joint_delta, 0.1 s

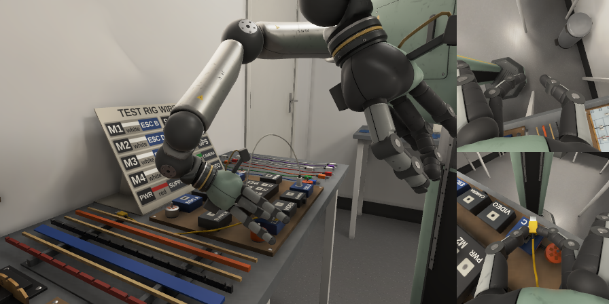R joints 92 -6 -143 63 -67 80 56, 387 -44 50, -85 9 -53, 6 100 7, 10, tips 0 -15 145, 23 101 131, 0 13 144, -23 103 129. L joints 139 24 -134 134 -73 40 25, 318 265 229, -32 40 -86, 86 50 -8, 23, tips 0 21 145, 23 -101 131, 0 -19 146, -23 -101 131. Torso joints 722. Base. Camera 581 530 317, -18 -96 -21, -98 18 0

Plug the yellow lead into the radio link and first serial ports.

R500501501500500500500490t500514495i500503497m500481491r500500500 L500500500500500500500501t500500500i500498498m500500500r500498498 B500500500
